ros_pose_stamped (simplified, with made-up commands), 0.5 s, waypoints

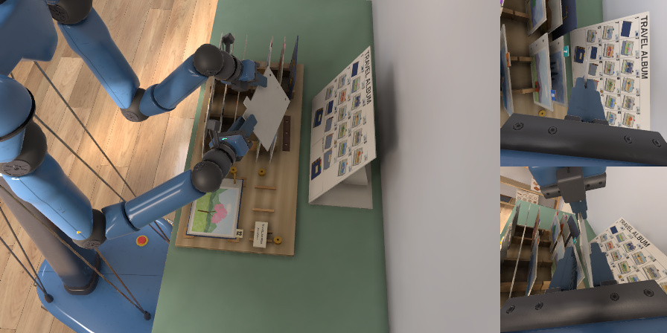R 506 102 291, 39 91 -15, 81 -26 53, 24. L 541 235 305, 59 37 -72, 81 -27 53, 2. Base. Camera 545 -805 1399, -2 57 -82, 100 4 0
right_pose: {position: {x: 0.5062, y: 0.1023, z: 0.2912}, orientation: {x: -0.492, y: -0.576, z: -0.624, w: 0.191}}
right_gripper: {position: 0.0239}
left_pose: {position: {x: 0.5414, y: 0.2351, z: 0.3050}, orientation: {x: 0.703, y: 0.603, z: 0.373, w: 0.054}}
left_gripper: {position: 0.0021}
base: {forward: 0.0000, left: 0.0000, turn_left: 0.000}

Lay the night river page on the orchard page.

right_pose: {position: {x: 0.5076, y: 0.1042, z: 0.2908}, orientation: {x: -0.493, y: -0.576, z: -0.624, w: 0.191}}
right_gripper: {position: 0.0000}
left_pose: {position: {x: 0.5409, y: 0.2345, z: 0.3053}, orientation: {x: 0.703, y: 0.603, z: 0.373, w: 0.054}}
left_gripper: {position: 0.0000}
base: {forward: 0.0001, left: 0.0000, turn_left: 0.000}
